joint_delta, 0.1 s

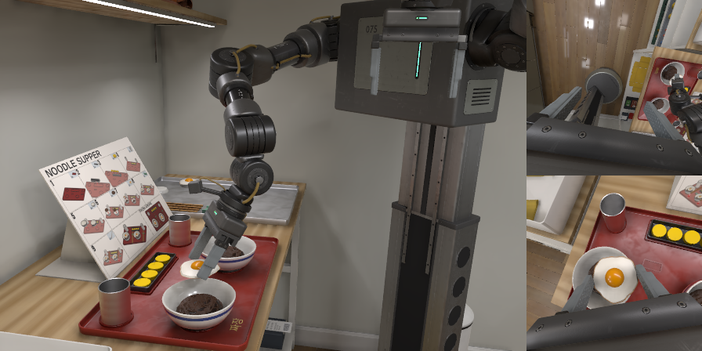R joints 78 -4 -115 70 -64 -34 1, 609 -41 914, 50 -14 -86, -26 -97 0, 75. L joints 138 39 -107 139 -70 34 -128, 359 237 1274, 0 0 -100, 66 -75 0, 110. Torso joints 880. Base. Camera 979 696 1324, -56 -79 -26, -82 57 2

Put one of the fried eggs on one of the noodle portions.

R470453482396551519439496 L500499501500501500501500 B500500500
